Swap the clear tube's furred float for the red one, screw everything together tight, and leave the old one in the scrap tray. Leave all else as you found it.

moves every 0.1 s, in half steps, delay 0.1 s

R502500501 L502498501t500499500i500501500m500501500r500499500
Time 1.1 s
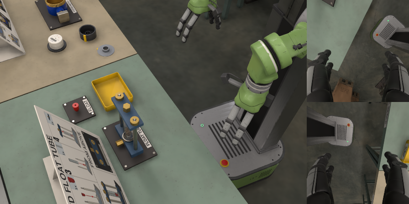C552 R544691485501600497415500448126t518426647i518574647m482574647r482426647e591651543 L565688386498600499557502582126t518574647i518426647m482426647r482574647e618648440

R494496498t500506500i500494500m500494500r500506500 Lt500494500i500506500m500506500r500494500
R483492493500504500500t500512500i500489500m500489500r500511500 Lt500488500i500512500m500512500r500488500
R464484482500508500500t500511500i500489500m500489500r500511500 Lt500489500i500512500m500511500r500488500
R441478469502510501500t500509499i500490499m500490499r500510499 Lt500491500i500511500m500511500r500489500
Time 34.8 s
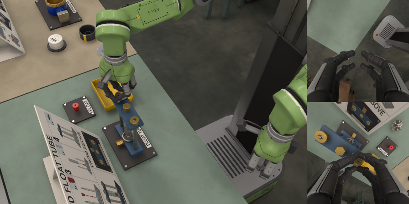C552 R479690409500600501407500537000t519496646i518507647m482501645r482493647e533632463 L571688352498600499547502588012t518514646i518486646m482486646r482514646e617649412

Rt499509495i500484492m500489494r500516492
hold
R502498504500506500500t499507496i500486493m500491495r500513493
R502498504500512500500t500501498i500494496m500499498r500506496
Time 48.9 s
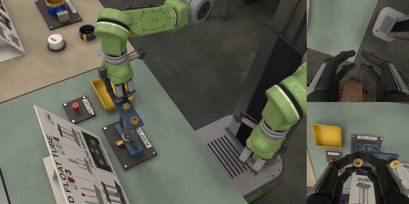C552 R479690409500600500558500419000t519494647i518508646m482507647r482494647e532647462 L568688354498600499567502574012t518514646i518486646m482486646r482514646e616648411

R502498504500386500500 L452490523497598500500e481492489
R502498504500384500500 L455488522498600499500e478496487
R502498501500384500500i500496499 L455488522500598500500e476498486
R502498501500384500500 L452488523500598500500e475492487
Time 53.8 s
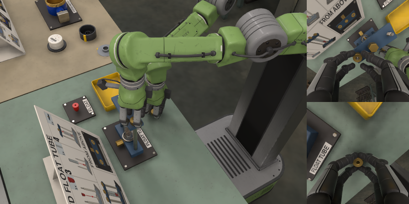C552 R506736427501600501537499593000t519494647i518507647m482507647r482494647e555655483 L491689387501600500519500598012t518514646i518486646m482486646r482514646e566628405

hold
hold
hold
hold
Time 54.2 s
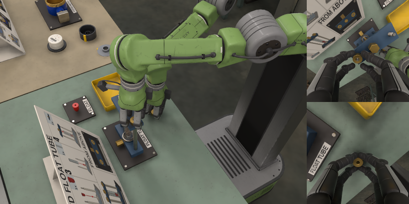C552 R506736427501600500537499593000t519494647i518507647m482507647r482494647e555655483 L491689387500600500519500598012t518514646i518486646m482486646r482514646e566628405

R502500501 L502502501
R502502501 L503504500
hold
hold
L503498502
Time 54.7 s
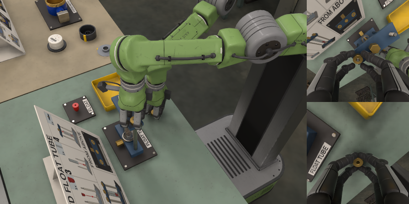C552 R506736427501600500537499593000t519494647i518507647m482507647r482494647e555655483 L491690387500600500519500598012t518514646i518486646m482486646r482514646e566628405

hold
Rt499502499m500497499r500504499
Rt499497499i500501499m500502499r500498499
R502498501t499490500i500508500m500508500r500491500
Rt500488500i500511500m500511500r500488500
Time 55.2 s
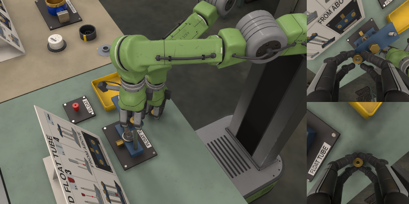C552 R506737427501600500537499593000t518493646i518508646m482508646r482493646e555655483 L491690387500600500519500598012t518514646i518486646m482486646r482514646e566628405

Rt500490500i500510500r500489500
Rr500494500
Rt500499500i500502500r500498500
Lt500496500i500504500m500504500r500496500
Lt500495500
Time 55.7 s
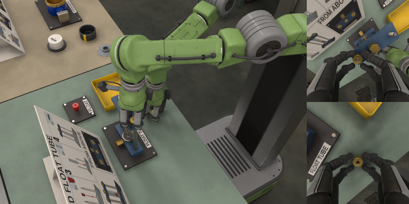C552 R506736427501600500537499593022t518481646i518518646m482518647r482482646e555655483 L491690387500600500519500598012t518514646i518486646m482486646r482514646e566628405

Lt500495500i500505500m500505500r500495500
Lt500495500i500505500m500505500r500495500
Lt500495500i500505500m500505500r500495500
Li500505500m500505500r500495500
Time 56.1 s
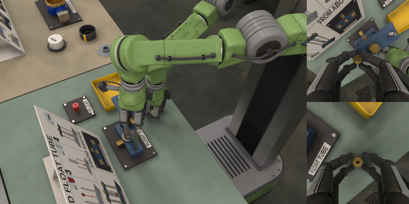C552 R506736427501600500537499593021t518482646i518518646m482518647r482481646e555655483 L491690387500600500519500598002t518508647i518491647m482491647r482509647e566628405

Lt500494497i500509496m500509496r500492496
Lt500487494i500519491m500519491r500482491
Lt500481490i500526485m500526485r500475485
hold
L502498501500498500500
L502500501500490500500
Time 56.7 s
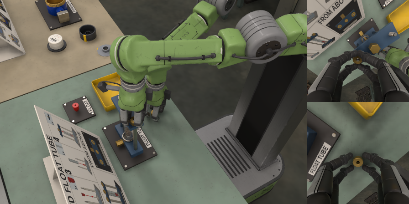C552 R506736427501600500537499593021t518482646i518518646m482518647r482481646e555655483 L491690387500600500519500598000t519504646i518494646m482495646r482505646e566628405

L503502502500470500500
L503502502499432502500
L502502501500398500500
L502500501500384500500t499483490i500526484m500526484r500476486
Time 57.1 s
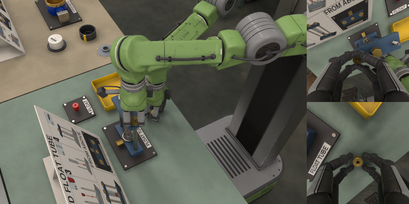C552 R506736427501600500537499593021t518482646i518518646m482518647r482481646e555655483 L491690387500600500486500599000t519503645i518496645m482496646r482502644e566630405

L502500501500382500500t499481488i500528481m500529481r500474483
L503500502500382500500t499478486i500531479m500532478r500472481
R503496500 L503500502500382500500m500532478
R503490500 L503500502500380500500
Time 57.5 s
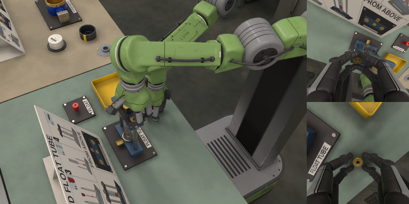C552 R506736427501600500537499593021t518482646i518518646m482518647r482481646e555655483 L491690387500600500424500565000t519503646i518497645m482495646r482501644e566634405

R502480501499502502500 L503500502500380500500
R498470506 L503500502500380500500
R493462507498504503500 L503500502498382499500
R488456511498508503500 L503500502498382499500t500478486
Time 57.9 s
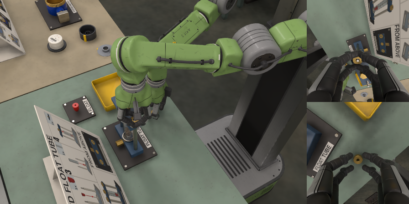C552 R506732427500600500538500592021t518482646i518518646m482518647r482482646e556654484 L491690387500600500403500476000t519504646i518497645m482495646r482501644e566638404

R480452515495514507500 L503500502500382500500
R470450523494520508500 L503500502500382500500
R462450527492524511500 L503500502500382500500
R458448529492524511500 L503500502500382500500
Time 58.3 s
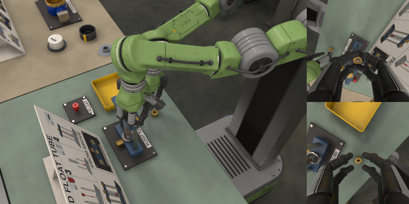C552 R500722430494600496548506588021t518482646i518518646m482518647r482482646e558653487 L491690387500600500452500412000t519505646i518498644m482494647r482501644e565641404

R457446531491526513500 L503500502500380500500
R455446530489526512500 L502500501500382500500i500528481
R457448531489526512500 L503500502500382500500m500535476
R455446530489526512500 L503500502500382500500
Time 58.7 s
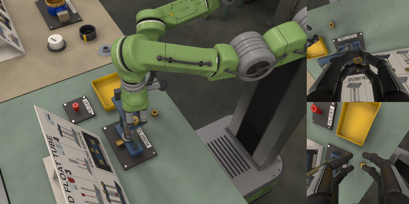C552 R491711436485598490562517577021t518482646i518518646m482518647r482482646e560652492 L491690387500600500533500406000t519506647i518499644m482493647r482501644e565644404

R457448531489526512500 L503500502500380500500
R456446528488526511500 L503500502500382500500
R459450530486524510500 L503500502500382500500
R462452527487522508500 L503500502500382500500t499474484
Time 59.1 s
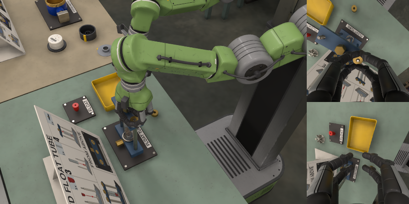C552 R481701442475596485573529562021t518482646i518518646m482518647r482482646e560651494 L491690387500600499592500462000t519507647i518499644m482493647r482501643e564647404

R466456525490520508500 L503500502500382500500
R469462520490518508500 L502500501500382500500
R476470517491514506500 L502500501500382500500
R485478511494510505500 L503500502500382500500
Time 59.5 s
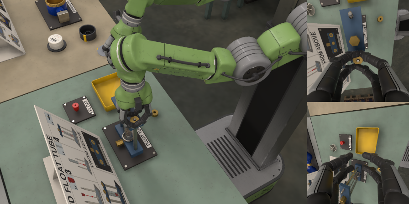C552 R474693446469593482579536550021t518482646i518518646m482518647r482482646e560650496 L491690387500600500594500533000t519507647i518499644m482493647r482500643e563648404

R490486508496506502500 L503500502499400502500
L502500501500442500500
L502500501500480500500
hold
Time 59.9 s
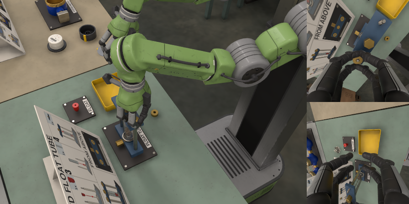C552 R472690448466592480580539545021t518482646i518518646m482518647r482482646e559650496 L491690387501600500553500585000t519507647i518499644m482494647r482500643e563649404

R502498501
Rt500495500i500505500m500505500r500495500 L503500502500504500500t500475485i500527482m500532478r500475483
Rt500490500i500510500m500510500r500490500 L503500502500510500500t500485491i500515491m500520487r500486492
Rt500485500i500515500m500515500r500485500 L502500501500532500500t500499498i500497500m500502497r500504501
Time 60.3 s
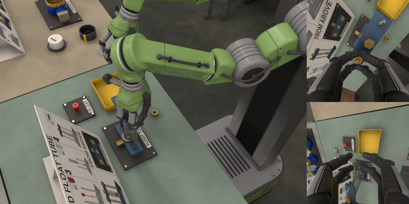C552 R472690448466592481580539545026t518479646i518521646m482521647r482479646e559650496 L491690387500600500553500585000t519507647i518498644m482494647r482500643e563649404

Rt500488500i500513500m500513500r500488500 L502498501502572501500t499506499i500489502m500493500r500513503
Ri500508500m500508500r500492500 L502496501502604501500i500489503m500494500
L502496501500618500500t500504500r500511503
L502496501500620500500e502484501
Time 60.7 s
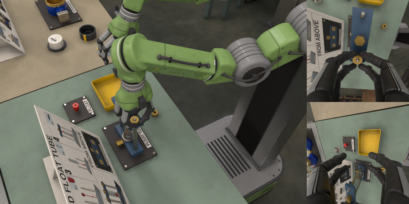C552 R472690448466592481580539545053t518465647i518534647m482534647r482466647e559650496 L491690387500600500589500546008t518513646i518489646m482488646r482511646e563649404

L502496501500620500500r500502500
L503496500500618500500
L503496500500618500500r500499500
L503498500502618501500
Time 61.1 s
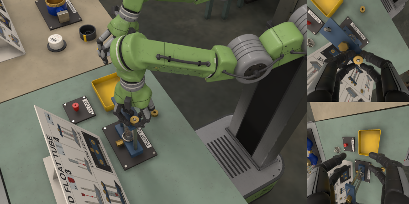C552 R472690448466592480580539545054t518465647i518535647m482535647r482465647e559650496 L491690387500600500594500465011t519513646i518487647m482487647r482514646e564646404

L504498501502620501500
L504498501500618500500
L503498500499618502500
L502500501500618500500
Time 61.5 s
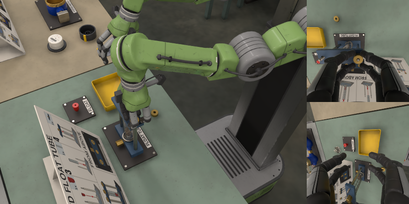C552 R472690448466592481580539545054t518465647i518535647m482535647r482465647e559650496 L491689387500600500545500411011t519513646i518487647m482487647r482513646e564644404

L503498500500618500500
L502498501500618500500
L503498500500618500500
L504498501500618500500
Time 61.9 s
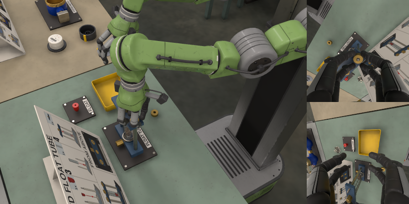C552 R472690448466592481580539545054t518465647i518535647m482535647r482465647e559650496 L491690387500600500455500411011t519513646i518487647m482487647r482513646e565641404

L503498500502618501500e503478500
L503500500502618501500
L503498500500618500500
L503498502499618502500
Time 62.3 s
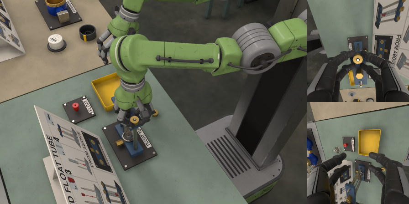C552 R472690448466592480580539545054t518465647i518535647m482535647r482465647e559650496 L491690387500600501407501463011t519513646i518487647m482487647r482513646e565637404

L503498502499618502500
L504498501500618500500
L503498500500618500500
L500500500502620501500
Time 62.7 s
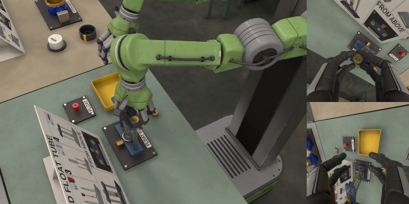C552 R472690448466592481580539545054t518465647i518535647m482535647r482465647e559650496 L491690387500600500410500544011t519513646i518487647m482487647r482513646e566634405

L503502500502618501500
L503500500500618500500
L504502501500618500500
L503500502500600500500
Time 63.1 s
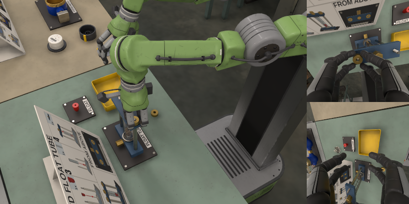C552 R472690448466592481580539545054t518465647i518535647m482535647r482465647e559650496 L491690387501600500483500599011t519513646i518487647m482487647r482513646e566631405

L503500500500558500500
L503498500500520500500
hold
hold
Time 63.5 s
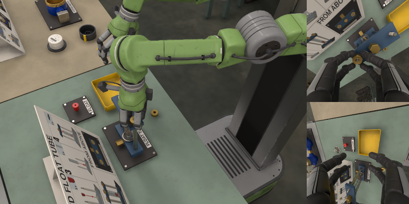C552 R472690448466592480580539545054t518465647i518535647m482535647r482465647e559650496 L491690387501600500520500598011t519513646i518487647m482487647r482513646e566629405

Lt500496500i500505500m500504500r500496500
Lm500505500r500495500
Lt500496500i500506500m500505500r500495500
Lt500496500i500506500m500505500r500495500
Lt500496500m500505500r500495500
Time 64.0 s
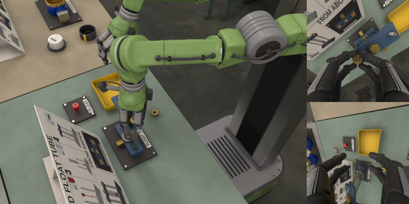C552 R472690448466592481580539545054t518465647i518535647m482535647r482465647e559650496 L491690387501600500519500598004t519510646i518490647m482490647r482510647e566629405

Lt500496500
Lt500495498i500509496m500508496r500492497
Lt500490495i500517491m500516492r500485492
L502500501500498500500t500490495i500518491m500517492r500484492
L502498501500490500500
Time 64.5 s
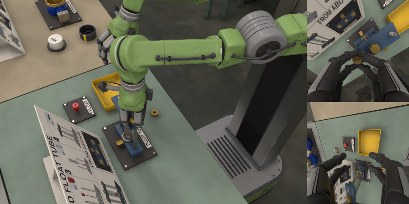C552 R472690448466592481580539545054t518465647i518535647m482535647r482465647e559650496 L491690387501600500519500598000t519506646i518494647m482494647r482506647e566629405

L502498501499470502500t500490496
L502498501499432502500t500491496m500513493r500488494
L502498501500398500500t499492496m500515492r500487493
L502498501500384500500t499490495i500516492m500517491r500485493e497510498
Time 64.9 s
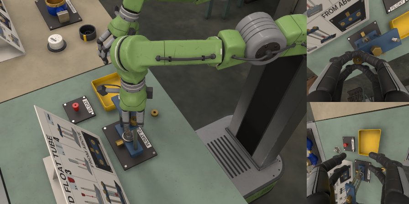C552 R472690448466592481580539545054t518465647i518535647m482535647r482465647e559650496 L491690387500600499496501600000t519504646i518497646m482496646r482503645e566630405

L502498501500382500500t499488494i500517491m500519490r500484492
L502498501500380500500i500519490m500520489r500483491
L502498501500380500500
L502498501499380502500
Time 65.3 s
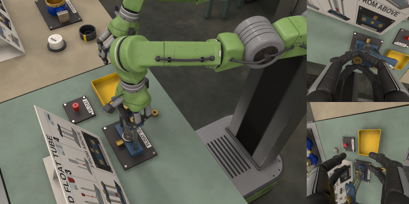C552 R472690448466592481580539545054t518465647i518535647m482535647r482465647e559650496 L491690387501600500424500565000t519504646i518497646m482495647r482502645e566633404

L503498502499382502500
L503498502500382500500i500518490
L502498501501382498500
L502498501500382500500m500520490
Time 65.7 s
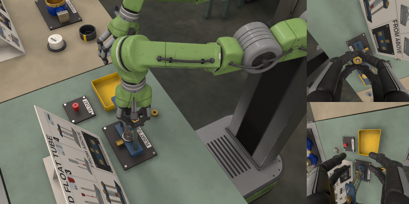C552 R472690448466592481580539545054t518465647i518535647m482535647r482465647e559650496 L491690387500600500400500497000t519505646i518497646m482495647r482502645e566637404

L502498501500382500500
L503498502500382500500i500517490r500485492
L502498501500382500500t500488494
L502500501500382500500m500520489
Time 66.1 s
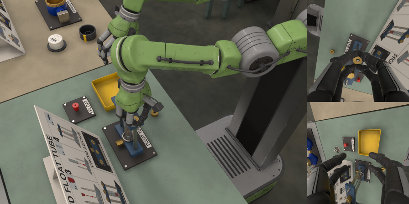C552 R472690448466592481580539545054t518465647i518535647m482535647r482465647e559650496 L491690387500600500435500424000t519505646i518497646m482494647r482501645e565641404

L502498501500382500500i500517491
L502498501500382500500
L502498501500382500500
L502498501500382500500
